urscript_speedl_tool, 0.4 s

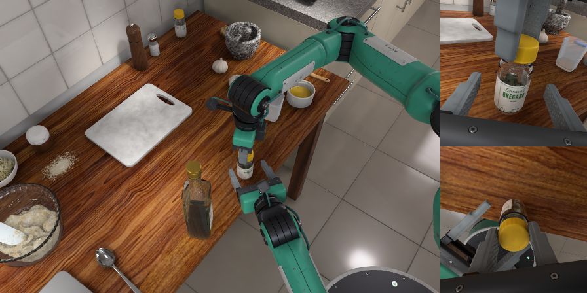R 58 803 588, 0 100 0, 24 0 97, 38. L 68 855 568, -30 21 93, 95 0 30, 80. Camera 939, -1 80 60, 100 1 0

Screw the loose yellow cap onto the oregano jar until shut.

speedl(in_tool([0.000, 0.000, 0.000, 0.00, 0.00, 0.00]), a=5) # right
rq_move(254) # right
speedl(in_tool([-0.004, -0.001, 0.055, 0.00, 0.00, 0.00]), a=5) # left
rq_move(70) # left
